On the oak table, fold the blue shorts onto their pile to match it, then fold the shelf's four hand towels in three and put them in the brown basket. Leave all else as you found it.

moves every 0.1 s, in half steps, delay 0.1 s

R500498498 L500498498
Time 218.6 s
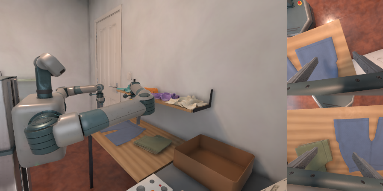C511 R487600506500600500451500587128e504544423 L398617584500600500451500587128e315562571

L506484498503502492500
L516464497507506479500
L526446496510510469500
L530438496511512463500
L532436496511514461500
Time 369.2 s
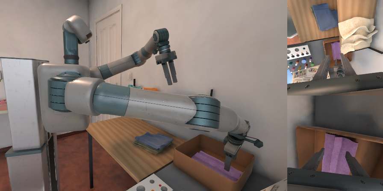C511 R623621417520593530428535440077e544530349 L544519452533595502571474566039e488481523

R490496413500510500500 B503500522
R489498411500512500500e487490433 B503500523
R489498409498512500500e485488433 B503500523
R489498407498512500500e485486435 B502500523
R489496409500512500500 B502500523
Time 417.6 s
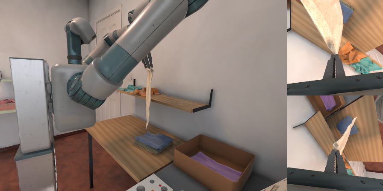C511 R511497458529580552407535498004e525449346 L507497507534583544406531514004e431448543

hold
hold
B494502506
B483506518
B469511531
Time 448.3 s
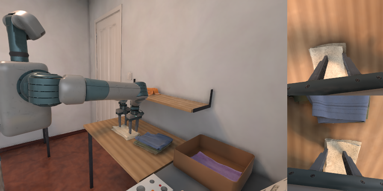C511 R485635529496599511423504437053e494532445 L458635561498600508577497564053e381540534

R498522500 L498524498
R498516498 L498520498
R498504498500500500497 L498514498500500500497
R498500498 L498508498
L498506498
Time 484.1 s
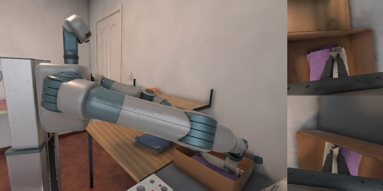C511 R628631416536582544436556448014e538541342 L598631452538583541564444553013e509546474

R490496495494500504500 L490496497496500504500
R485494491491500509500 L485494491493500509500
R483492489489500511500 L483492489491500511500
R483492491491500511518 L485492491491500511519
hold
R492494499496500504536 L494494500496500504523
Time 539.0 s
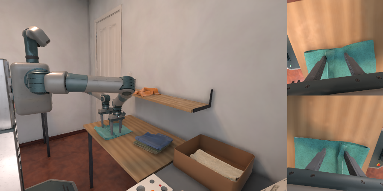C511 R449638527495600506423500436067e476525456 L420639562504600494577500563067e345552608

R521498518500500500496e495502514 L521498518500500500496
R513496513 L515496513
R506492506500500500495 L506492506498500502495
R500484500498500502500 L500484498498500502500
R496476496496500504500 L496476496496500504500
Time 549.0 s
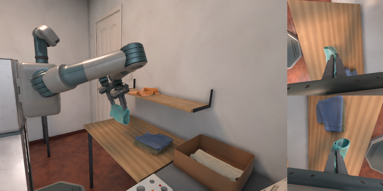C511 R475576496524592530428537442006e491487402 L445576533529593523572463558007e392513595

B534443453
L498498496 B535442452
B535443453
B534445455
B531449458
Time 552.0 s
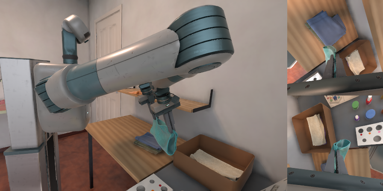C511 R541576413533592520413538469006e525487318 L525576457536593513587462531007e496513533

R581498462507492485500 L569496459507492485500
R584496466507492485500 L569496461507492483500
R582494470507492485500e481524455 L568496467507492483500
R582494474507492483500e483522461 L568496469507492485500
R583496478507492483500 L568496471505492486500
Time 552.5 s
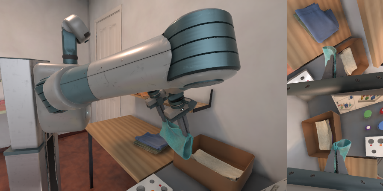C511 R558576405539588527418546465006e520493306 L539576449542588519581453535007e502513520

R583496480507490483500 L568496471505492484500
R585496480507490483500 L566496473505492484500
R585494482507490483500 L568496473507490483500
R587496484509488483500 L568496473509488483500
R589496485511486481500 L568498473511486483500
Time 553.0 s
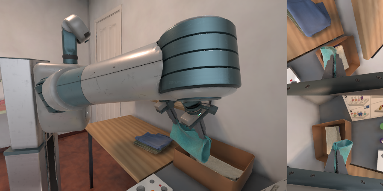C511 R576576400546582534426556462006e518498300 L554575443550583526574444538007e506513509

R591496485511486481500e497524488 L568498471513484481500
R591498487511486481500e502520496 L568498473513484481500
R590498493513486481500 L567498479513484481500
R585500504513486481500 L564500491511484481500
R579502514511486481500 L558502504511484481500e508508439
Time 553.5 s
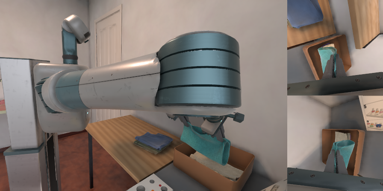C511 R596576397551574545438567460006e517503298 L569576437555574539562433540007e510514492

R574506527511488481500 L555508516511488483500
R569512537511492483500 L554512528511492485500
R563522543511496485500 L553522538511494485500
R562530548509496485500 L555532544511494487500
R560538550509498487500 L558540546511496487500
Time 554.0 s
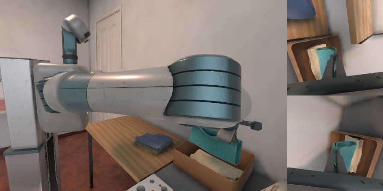C511 R612578402555564554449577461006e522509304 L582578439559564549551423539007e511516484

R560542548509498487500 L558544546511496487500
R558546548509498487500 L556544546509498487500
R558544548509498489500 L554546546507498489500e501538486
R556546548 L554546546
R554544546504500494500e534538582 L552548548504500496500e498526494
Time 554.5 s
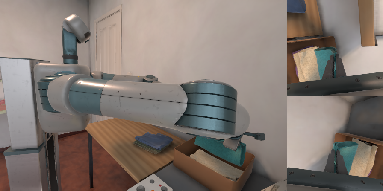C511 R625588412558556559456583465006e530518316 L595588449562556555543417535007e511524482

R552546546e527564574 L550550548502500496500e497546490
R547546543502502496500 L547548545502500496500
R532532530 L532534532
R515518515
hold
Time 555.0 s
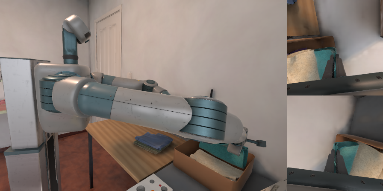C511 R636598421559553561458584466006e535529330 L606598458563553557541415534007e511531480

hold
hold
L498498502
hold
hold
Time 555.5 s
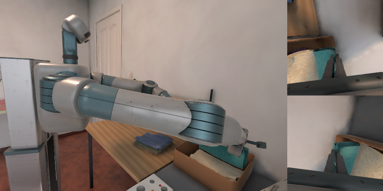C511 R637599422559553561459585467006e535530331 L606599459563553556541415534007e511532481

R490494503500500498500
hold
hold
hold
hold
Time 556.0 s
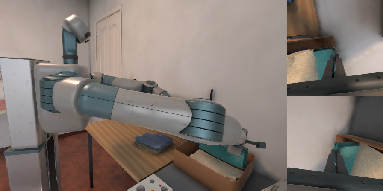C511 R637599422560553561459585467006e535530331 L606599459563553556541415534007e511532481

hold
R490510505498500502500 L494512502498498500500
R488524503496500504500 L492526501496498504500
R484532499494500506500 L488532497494498506500
R479530493492500507500 L483528491494500506500
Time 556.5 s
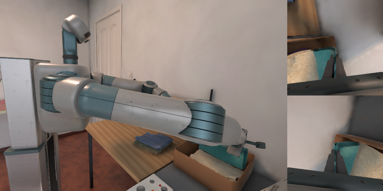C511 R636600422559554560458584466006e535531331 L606601459562554556542416535007e511533481

R471526486492500507500 L475524484492500507500
R466520478491500509500e497490490 L468522478493500509500
R464522477491500511500e497492490 L466522478491500511500
R464524479489500513500e500494496 L468526478489500513500
R466528480487500515500 L470528480487500515500
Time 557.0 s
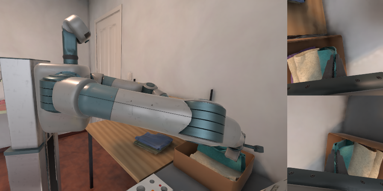C511 R632607419555561557453579461006e535530330 L601607455559561553547421539007e510536481

R468530480487500515500 L472530480487500515500
R468532480485500515500 L472532480485500517500
R468532480485500515500 L472532480485500517500
R468532480485500517500 L472532480485500517500
R470530480485500517500 L470532480485500517500
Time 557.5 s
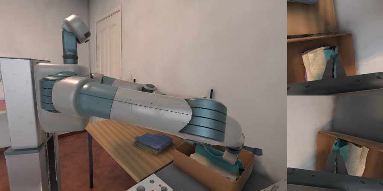C511 R626613414548571551445570455006e535528329 L596614450551572547555430546007e510538482

R471530482485500517500 L472532480485500517500
R473530482485500517500 L472532480485500517500
R473530482485500517500 L475530482485500517500
R475528482483500517500 L475526482483500517500
R477524484483500519500e508504533 L477524484483500517500e500512496
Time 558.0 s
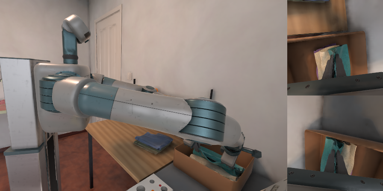C511 R621621410539581544437558448006e535529330 L591621446542582540563443552007e509542482

R479520486483500519500 L479522486485500517500e498506496
R485512491 L485514491489500513500e498506496
hold
hold
L496498500
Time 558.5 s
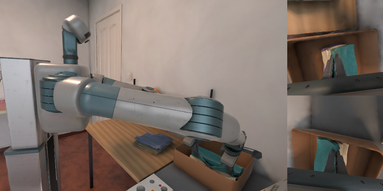C511 R617625407530588536432546443006e536529334 L587625443533589532569454557007e509543483

hold
R496498502
hold
hold
L496498502
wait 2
R498496500500500500510 L496498504500500500510
R500496500500500500518 L496498504500500500518
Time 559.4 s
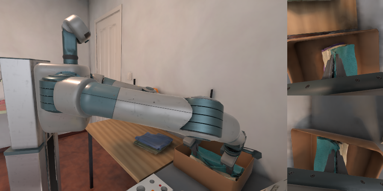C511 R617625407530589536432546443006e537529334 L587625443533589532569455557007e509543483

L496496502
R500494500498500502535 L498494502500500500516
R498492500
R496490500498500500520 L496492500500500500520
R494488500 L496488500
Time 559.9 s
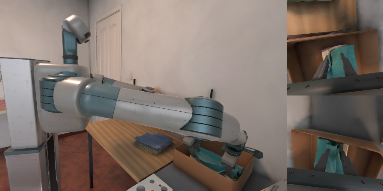C511 R618625407529589536431545443056e537529335 L587625444533589532569455557056e509543483

R494484498500500500503 L494484498500500500503
R494480498 L494480498500500498500
R494476498502500498500 L494476498502500498500
R494470498 L494470498
R492464497502500496494 L492466499502500498494
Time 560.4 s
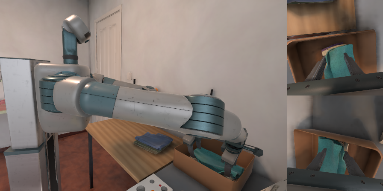C511 R617621407529589536431546443064e536527333 L586622443533589532568454557064e509541484

R494458496504500496500 L492460499504500496500
R492454497506500494494e494476478 L494456498506500494494
R494448498507500491500 L494448498507500491500
R494446498507500491500 L494446498507500491500
R494460500 L494460498506500494500
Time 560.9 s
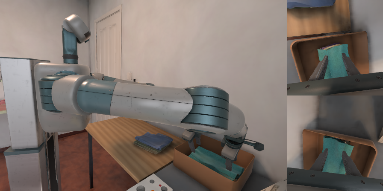C511 R616613406533586539434551445052e535522328 L586613442537586535566449555052e510536485

L496478500
hold
R496496502
hold
R496496500
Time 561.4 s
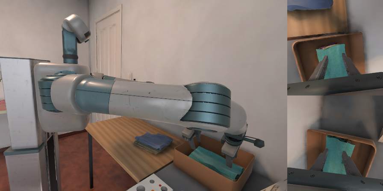C511 R616609406534585540434552446052e534519325 L585609442538585537565447554052e510534485

hold
R496498500500500500497 L494494500500500498497
R492498505498500502500 L479474493502500496500
R488498507494500506500 L465450487502502494497
R483498513491500509500 L450432480501502490500e503458514
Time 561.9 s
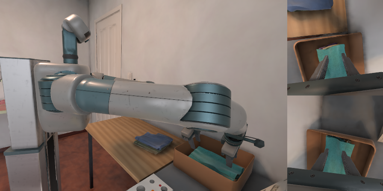C511 R616609406534585540434552446049e534519325 L584607442540584537565446554046e510533486

R481500515491500511496 L444428480501502490500
R479502518489500511500 L440428480500504494500
R477504520487500513500 L439432482496504498500
R474504526485500513500 L435434483494504500500
R470506530485502515497 L431436485490502503497
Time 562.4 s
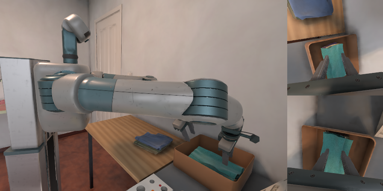C511 R612610409526591533430542442045e536518331 L572593437545582535563443552046e510524491

R468508534485502515500 L429436485488502505500
R468510534485502515500e515502569 L431434489488502507500
R470512532485500515500e513504567 L433432493488504507500e491464535
R470512530485500513497e511504567 L436432499488504505500e491462535
R472512526485500511500 L438430505488504505500e489452535
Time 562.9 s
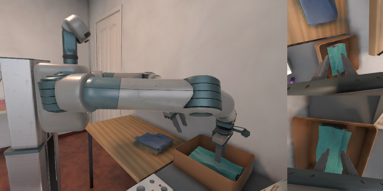C511 R606612416516596523426527439039e538516343 L558579435544586527566449555043e509517498

R474512524485500511500 L440430508488502505500e485434535
R478514522487502509500 L443428512488502507500e481434542
R478518522487500509500 L443426516488502507500e479444544
R479520520487500509500 L443424522488502507500e477456548
R481518519489500509497 L448428524490502505500e478466550
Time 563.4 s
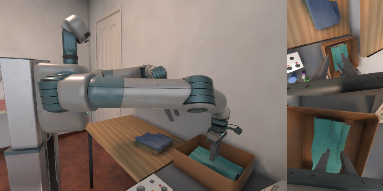C511 R602616421508599513424515437039e540517354 L547564437542589519569456557043e506505506

R485512513492500507500 L463448519492502503500e483476537
L481472511
hold
hold
hold
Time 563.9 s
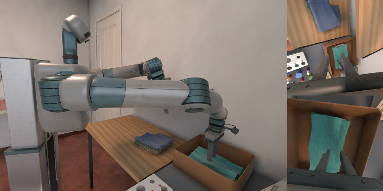C511 R600618423505599509423509436036e540519360 L541557440540590515570459558043e503499513

hold
hold
L496498500
hold
R498498500
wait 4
R498498500
R500498500
hold
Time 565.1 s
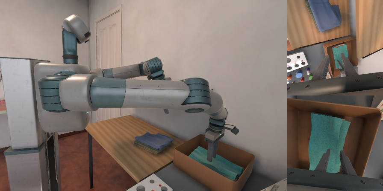C511 R600618423505599509423509436036e540519360 L541557439540590515570459558043e503499513

hold
hold
R500506502498502502500
R502514506496502504500
R503522508494500504500
R505524508494500504500
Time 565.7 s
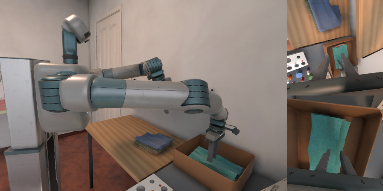C511 R600620423503600508423508437036e540521362 L541556439540590515570459558043e503499513

R502526506494500504500
R502526506494500504500
R500526504494500504500
R500524504494500504500
R498516500
